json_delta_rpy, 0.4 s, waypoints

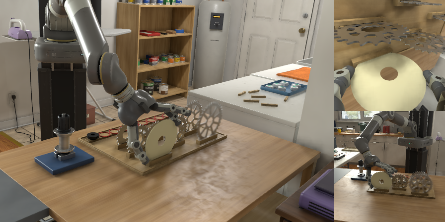R 750 278 88, -5 62 -78, -41 70 58, 135, tips 0 -81 177, 30 111 167, 0 77 179, -30 111 167. Base. Camera 1738 -1 529, -91 27 -32, 26 96 7

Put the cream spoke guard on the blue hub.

{"arm": {"position": {"x": -0.4, "y": -2.6, "z": 28.5}, "rotation": {"roll": -2.2, "pitch": -0.9, "yaw": 2.5}, "grip": 0.79, "thumb": {"thumb_x": 0.0, "thumb_y": 9.5, "thumb_z": 1.9}, "index": {"index_x": 0.0, "index_y": -12.7, "index_z": 7.8}, "middle": {"middle_x": 0.0, "middle_y": -14.4, "middle_z": 2.2}, "ring": {"ring_x": 0.0, "ring_y": -12.7, "ring_z": 7.8}}}
